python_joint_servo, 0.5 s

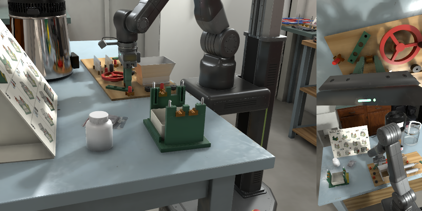R joints -15 31 105 0 44 21, 459 39 854, 0 0 -100, -11 -99 0, 29. Torso joints 398. Base. Camera 823 1241 1256, -35 -86 -36, -93 37 3
arm.servo_j([-0.261, 0.549, 1.827, -0.001, 0.769, 0.370])
arm.gripper.move(0.029)
torso.move(0.398)
base.move(0.000, 0.000, 0.000)

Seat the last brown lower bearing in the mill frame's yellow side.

arm.servo_j([-0.261, 0.550, 1.824, -0.002, 0.771, 0.369])
arm.gripper.move(0.000)
